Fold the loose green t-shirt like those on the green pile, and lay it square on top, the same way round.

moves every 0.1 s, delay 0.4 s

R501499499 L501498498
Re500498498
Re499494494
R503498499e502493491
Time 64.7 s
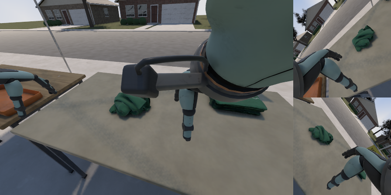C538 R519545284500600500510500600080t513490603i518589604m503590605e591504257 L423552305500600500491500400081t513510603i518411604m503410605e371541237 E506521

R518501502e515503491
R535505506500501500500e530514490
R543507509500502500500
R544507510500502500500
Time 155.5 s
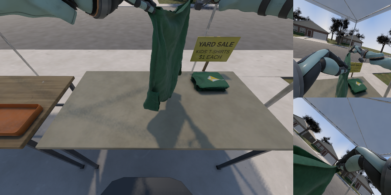C548 R548516396482558579488419557000t512539604i519540605m504537605e596514284 L504516332590541519509525404000t511465605i518460605m503458606e402502268 E500541

hold
hold
hold
hold
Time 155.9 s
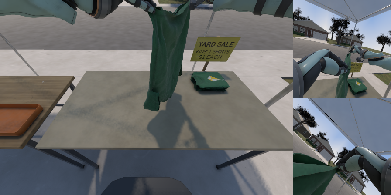C548 R547516395490558581493419558000t512539604i519540605m504537605e595513284 L504516332590541519509525404000t511465605i518460605m503458606e402502268 E500541

R501498498
hold
hold
R500498498
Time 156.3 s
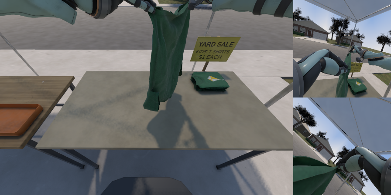C548 R547516395491558581493419558000t512539604i519540605m504537605e594513284 L504516332590541519509525404000t511465605i518460605m503458606e402502268 E500541

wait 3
Re502510506
Re507521509
Re507526511
Re506529511
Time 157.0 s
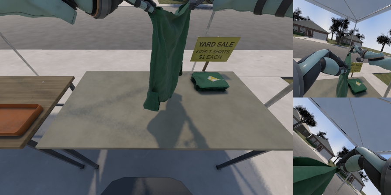C548 R548516395491558581493419558000t512538604i519540605m504538605e595513284 L504516332590541519509525404000t511465605i518460605m503458606e402502268 E500541

Re504530511
Re501530512
Re498531512 Le501500501
Re494532514
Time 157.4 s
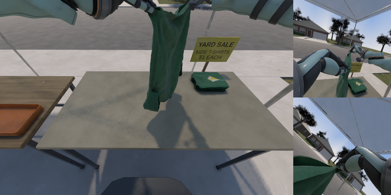C548 R548516395491559581493419558000t512538604i519540605m504538605e597520286 L504516332589541519509525404000t511465605i518460605m503458606e402503268 E500541

Re491533514
R500498499501500501500e489533512
Re485532512
Re482530512
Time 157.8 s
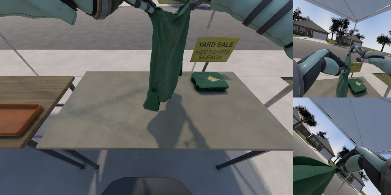C548 R548516395491559581493419558000t512538604i519540605m504538605e598532291 L504516332589541519509525404000t511465605i518460605m503458606e402502268 E500541

Re486520508
hold
hold
hold
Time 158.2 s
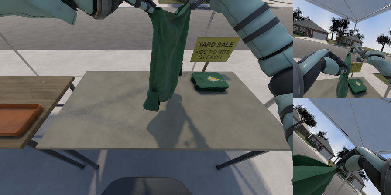C548 R548516395490558581494419558000t512538604i519540605m504538605e594547296 L504516332589541519509525404000t511465605i518460605m503458606e402502268 E500541

R500498498
hold
Le498508507
Le494520515
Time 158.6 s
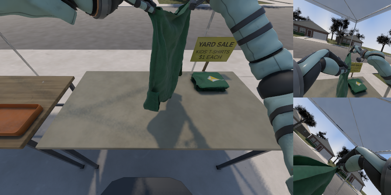C548 R548516395491558581494419558000t512538604i519540605m504538605e591552298 L504516332590541519509525404000t511465605i518460605m503458606e402502268 E500541

L500499499e493528520
L500499499e494532522
Le496534522
Le498536522
Le502538523
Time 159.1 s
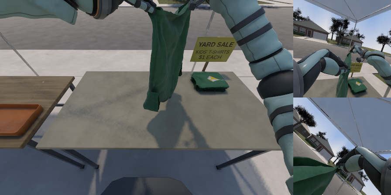C548 R548516395490558581494418558000t512538604i519540605m504538605e591552298 L504516332589541519509525404000t511465605i518460605m503458606e400506271 E500541

Rt506533478 Le506541524
Re498500501 Le510544525
L501498498e515546524
Le521547523
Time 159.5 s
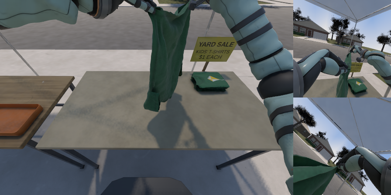C548 R548516395491558581494419558000t512540603i519541605m504538605e591552298 L505516332589541519509525404000t511465605i518460605m503458606e399520280 E500541

Le528549522
L500498498e532547519
Le523530511
hold
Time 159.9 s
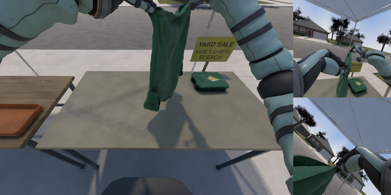C548 R548516394491558581494419558000t512540603i519541605m503538605e591552298 L505516332589541519509525404000t511465605i518460605m503458606e403539290 E500541

L500498498
hold
hold
hold
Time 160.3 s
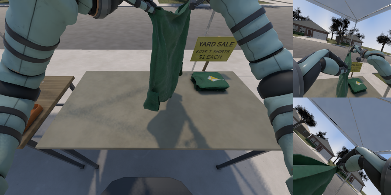C548 R548516394491558581494419558000t512540603i519541605m503538605e591552297 L504516332589541518509525403000t511465605i518460605m503458606e414556297 E500541

hold
hold
hold
hold
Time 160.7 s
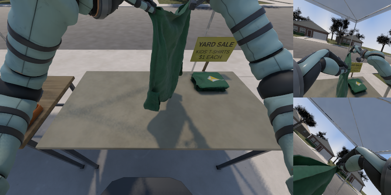C548 R548516394491558581494418558000t512540603i519541605m503538605e591552298 L505516332590540519509525404000t511465605i518460605m503458606e414556297 E500541

hold
hold
hold
hold
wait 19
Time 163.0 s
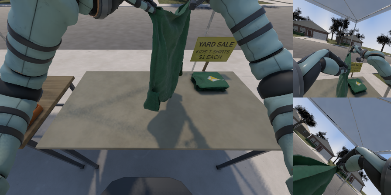C548 R548516394490558581494419558000t512540603i519541605m503538605e591552298 L505516332590540519509525404000t511465605i518460605m503458606e414556297 E500541

hold
hold
R501498498
R502498498500501500500 L501498498 B500500501
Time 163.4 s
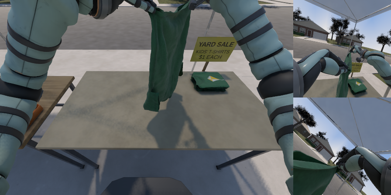C548 R548516394490558581494419558000t512540603i519541605m503538605e591552298 L505516332590540519509525404000t511465604i518461604m503458606e414556297 E500541

R503498497 L503498498500501500500 B500500503
R505498496500501500500 L504499498 B501500505
R508499495 L505499497500501500500 B501501506
R510499495500502500500 L506498497500502500500 B501501507
R511498494 L507498497501502500500 B502501509
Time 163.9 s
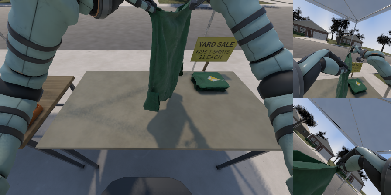C548 R548516394491558581494419558000t512540603i519541605m503538605e592552297 L505516332590540519509525404000t511465604i518461604m503458606e414556297 E500541

R513498493500502500500 L508498496501502500500 B502501510
R515498493500503500500 L510498496500503500500 B502501511
R517498491500503500500 L512498496500503500500 B502501513
R518499490500503500500 L513499495500503500500 B502501514
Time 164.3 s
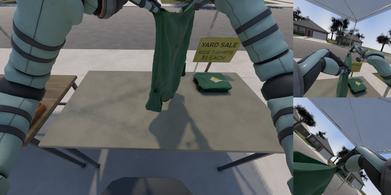C548 R552516393493558581495419558000t512540603i519541605m503538605e594553296 L508516331590541516506525403000t511465604i518461604m503458606e416556298 E500541

R519498489500503500500 L513499495500503499500 B502501515
R521498488500503500500 L513498495500503499500 B503501516
R522498488500504500500 L514498494500503500500 B503501518
R523498488500504500500 L516498494500504500500 B503501519
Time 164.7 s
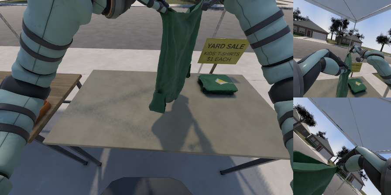C548 R560516390496558581498419558000t512540603i519541605m503538605e599554293 L513516330590541513502525403000t511465604i518461604m503458606e420555300 E500541

R524498486500504500500 L516499493500504500500 B503502519
R524499484500504500500 L517499492500504500500 B503502520
R524498484500505500500 L517498492501504500500 B504502521
R526498483500505499500 L518498491501505500500 B504501522
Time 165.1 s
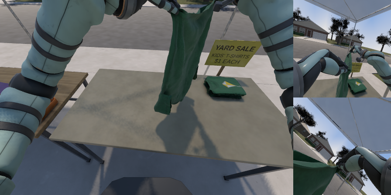C548 R569516385500558581501419558000t512540603i519541605m503538605e605555289 L519516328591540508498525403000t511465604i518461604m503458606e424555301 E500541

R527498483500505499500 L518499492500505499500 B504501522
R527498482500505500500 L519498491500504499500 B504502523
R527498480500505500500 L519498490500504500500 B504502524
R526498479500505500500 L517498489500505500500 B503502524
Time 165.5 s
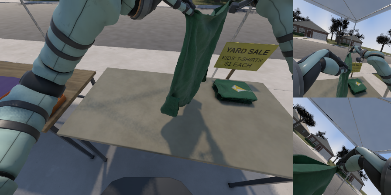C548 R581516379505558581505418558000t512540603i519541605m503538605e612556283 L528516325591541502491526404000t511465604i518461604m503458606e430555303 E500541

R526497479500505500500e517496477 L517498488500505500500 B503502524
R526497478500505500500 L518498488500505500500 B504502524
R526498477499505500500 L518499489500505500500 B504502524
R526499478499505500500 L518499489500505499500 B504502524
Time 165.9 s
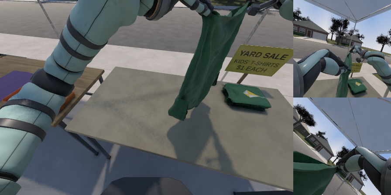C548 R594516371512558581508418557000t512540603i519541605m503538605e620556275 L536516322591541496484525405000t511465604i518461604m503458606e437554303 E500541

R525498478500505500500 L518498488500505499500 B504502524
R524498477500505500500 L517498488500505500500 B504502523
R523498476500505500500 L516498487500505500500 B504502523
R522498476500505500500 L515498487500504500500 B504502523
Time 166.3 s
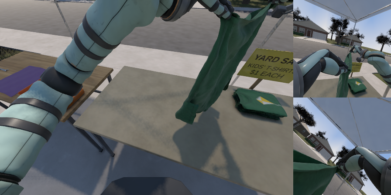C548 R606516362517558579513419557000t512540603i519541605m503538605e627554264 L545516317591541489477525406000t511465604i518461604m503458606e443553304 E500541

R522498477500505500500 L515498487500504500500 B504501522
R520498477500504500500 L515499487500504499500 B503501521
R519498478500504500500e505503479 L515499488500504499500 B503502521
R518498478500505500500e503507486 L514498487500504500500 B503502520
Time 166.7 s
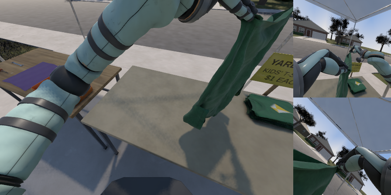C548 R618516352523558578517419555000t512540603i519541605m503538605e633552251 L553516312590541482470525408000t511465604i518461604m503458606e450552304 E500541

R516497478500505500500e503511488 L511498488500504500500 B503501519
R515498479500504499500e502514491 L511499488501504500500 B503501519
R515499480500504499500 L511499488501504500500 B503502518
R514498481499504500500 L510498489500503500500 B503502516
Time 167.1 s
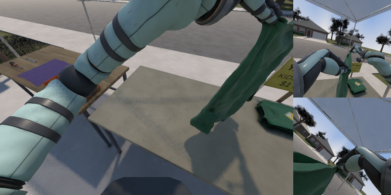C548 R627516343528558577521418554000t512540603i519541605m503538605e635551240 L560516307588540476464525410000t511465604i518461604m503458606e455551303 E500541

R512498483499504500500 L508498490500503500500 B503501515
R511498484500503500500 L508498490500503499500 B502501514
R510498485500503500500 L508499491500502499500 B502501512
R508498485500503500500 L506498491500502500500 B502501511
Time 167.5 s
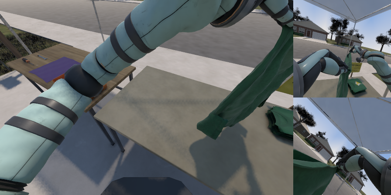C548 R635516334532558575523418553000t512540603i519541605m503538605e636558236 L566516302587541471459525412000t511465604i518461604m503458606e460551302 E500541

R507498487500502500500 L505498492500502500500 B502500510
R505498490500502500500 L504499494500502500500 B501500509
R504498491 L503499495 B501501507
R503498492500501500500 L502498495500501500500 B501501505
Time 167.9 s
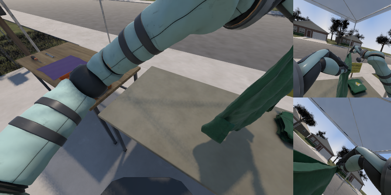C548 R640516328536558573526419552000t512540603i519541605m503538605e636562234 L570516298586540468456526414000t511465604i518461604m503458606e464550301 E500541

R501498494 L500498495 B501500504
R500498496500501500500
R501498497 L500498498
R500498498
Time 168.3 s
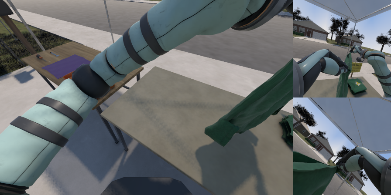C548 R643516324537558572527419552000t512540603i519541605m503538605e636565233 L573516296585541466454525415000t511465604i518461604m503458606e465550300 E500541

hold
hold
hold
hold
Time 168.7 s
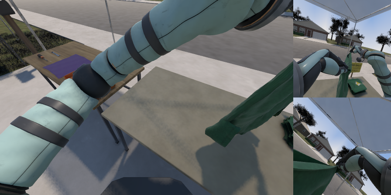C548 R644516323538559572528419552000t512540603i519541605m503538605e636565233 L573516296585540465453525415000t511465604i518461604m503458606e466549300 E500541

E493501
E471503
E440506
E412509
E400511
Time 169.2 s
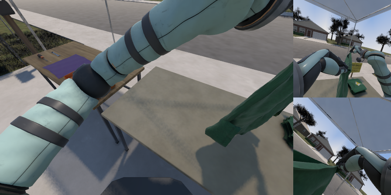C548 R644516323538559572528419552000t512540603i519541605m503538605e636565233 L573516296585540465453525415000t511465604i518461604m503458606e466549300 E500541

E408510
E436507
hold
hold
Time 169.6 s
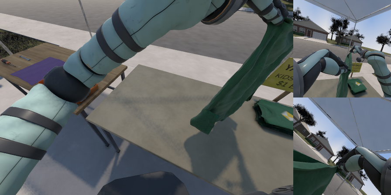C549 R621516350522559578516419556000t512540603i519541605m503538605e631565261 L557516309590540483472525407000t511465604i518461604m503458606e451549291 E488543

hold
hold
hold
hold
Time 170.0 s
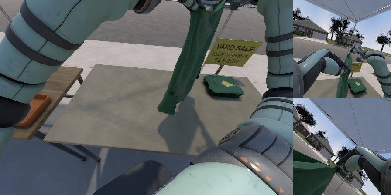C550 R575515382496559581498419559000t512540603i519541605m503538605e613564301 L527515322591540513503525403000t511465604i518461604m503458606e433548272 E469545

L500499497
R500498499 L501499497e497495499
R500498500500499500500 L503499497e497492499
R499498500500498500500 L503499496500501499500e498493499
R499499500500498500500 L505500495e499494499
R499500501500498500500 L506500494500501500500e501494500
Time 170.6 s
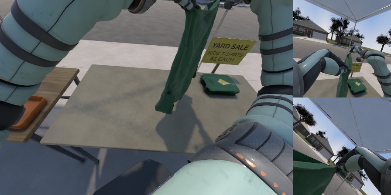C550 R572515383495559581497419558000t512540603i519541605m503538605e612564302 L526515323590540514504525403000t511465604i518461604m503458606e432548271 E468545

R500500501500497500500 L508501494500502500500e501494500
R500500502500496500500 L509500494499502499500e502494500
R499500503500496500500 L509500493e503494500
R498501503500497500500 L510501493500502499500e503495500
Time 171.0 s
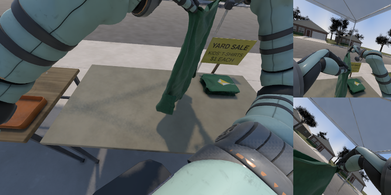C550 R572516384493559581495419559000t512540603i519541605m503538605e612565302 L528516322591540513503525403000t511465604i518461604m503458606e431545270 E468545

R498500502500496500500 L511501493500502499500e504493500
R498500502500495500500 L512501493500502499500e503489499
R498501503500496499500 L513502492500502499500e504487499
R498501503499496499500 L513502493499502498500i496523486e505486499
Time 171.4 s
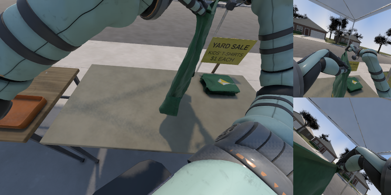C550 R572516386488559580492419559000t512540603i519541605m503538605e612565302 L533516319591539511501524403000t511465604i518461604m503458606e431542270 E468545

R498501502499495500500 L514502493499503498500e506487499
R497501502500495500500 L514501493
R497501503500495500500 L514501493500502499500t507463476i496523485m502516490
R497501502500495500500 L515502493499503499500
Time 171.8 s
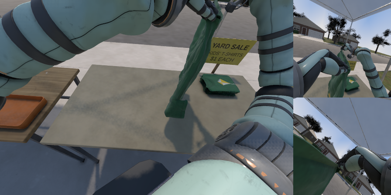C550 R571518388484560579488420558000t512540603i519541605m503538605e612566303 L538518317592537508499524403000t511465604i518461604m503458606e432538270 E468545

R497501502500495500500 L515502494500502499500
R497501502500495500500 L514501494500502499500
R497500501500495500500 L514501494499502498500
R497500500499496500500 L514501494500502498500
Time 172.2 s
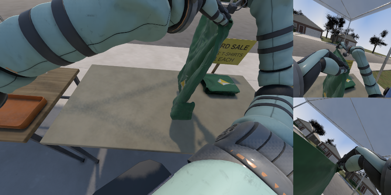C550 R570519390478560577483420558000t512540603i519541605m503538606e611566303 L545519315593536504495523403000t511465604i518461604m503458606e436535270 E468545

R497501500499496500500 L513501495500502499500
R496501501500496500500 L512501496500502499500
R496500500500496500500 L512501495500502499500
R497500500500496500500 L510501496t507463477
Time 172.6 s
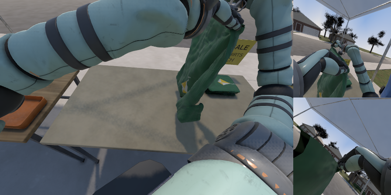C550 R568520391472561574479421557000t512540603i519541605m503538606e611566303 L552521313594534501493522403000t511465604i518461604m503458606e441536271 E468545

R498500499500497499500 L509501496499501499500e509497500
R498500499500498499500 L508500496499502499500e506494499
R497499499500498500500 L506499497e507498500
R498499499500498500500 L503499497e504501500
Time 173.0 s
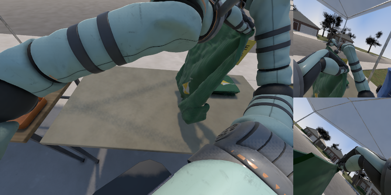C550 R567521392468562572475421556000t512540603i519541605m503538606e610566303 L558522312594533498490522403000t511465604i518461604m503458607e446538272 E468545

L501499497e503499500
R499498498 Le503498500
hold
hold
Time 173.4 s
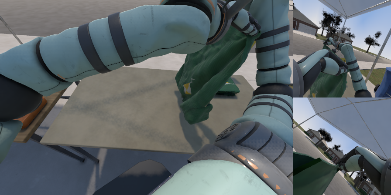C550 R566522392466562571473421556000t512540603i519541605m504538605e610566304 L561522312595532496489521403000t511464604i518461605m503458607e449536272 E468545

hold
hold
R499498499
R498498498
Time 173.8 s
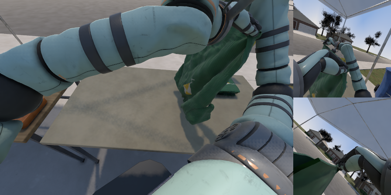C550 R566522392465562570472422555000t512540603i519541605m504538605e610566304 L561522312595532496489521403000t511464604i518461605m503458607e449536272 E468545

hold
hold
hold
hold
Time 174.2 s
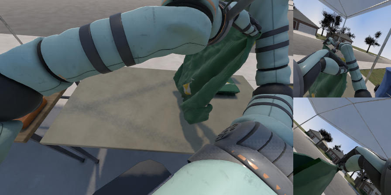C550 R566522392465562570472422556000t512540603i519541605m504538605e610566304 L561522312595532496489521403000t511464604i518461605m503458607e449536272 E468545

hold
hold
hold
hold
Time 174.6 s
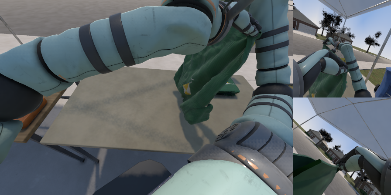C550 R566522392465562570472422555000t512540603i519541605m504538605e610566304 L561522312595532496489521403000t511464604i518461605m503458607e449536272 E468545

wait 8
R496507498498496499500 L496508498498499500500e496501500
R492517498497493498500 L492518498496497501500e492501500
R491520499497493498500 L491521498495497502500e491503500
R492520500496493498500 L492520498495497502500e495507501
R493520499496492498500 L492520497495496502500e494510501
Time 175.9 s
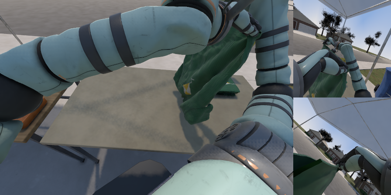C550 R565523392465562570472422556000t512540603i519541605m504538605e610566304 L561523312595532496489521403000t511464604i518461605m503458607e449536272 E468545

R491519499497492498500 L491520497495496502500
R487517499497492497500 L487519498495497502500
R483516499496492497500 L483517498495497502500
R480515500496492497500 L480516498495496502500
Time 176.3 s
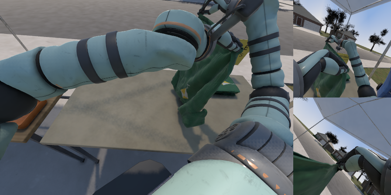C550 R562533392460567562463426556000t512540603i519541605m504538605e610570304 L557533312594534499494513401000t511464604i518461605m503458607e445539272 E468545

R479515500497493497500 L479516498495496502500
R479514500497493497500 L479515499495497502500
R479515499497493497500 L479515498495497502500
R479515499497495498500 L479516498495496501500
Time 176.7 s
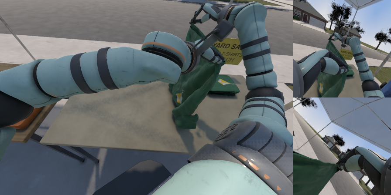C550 R555542392455572553453431555000t512540603i519541605m503538605e608572305 L551542312593536501499505400000t511464604i518461604m503458607e440543272 E468545

R479514499497498497500 L480516499495496501500
R479514499497499497500 L480515499495496502500
R479515499498499497500 L479515498495496502500
R479515499498499497500 L479516498495496501500
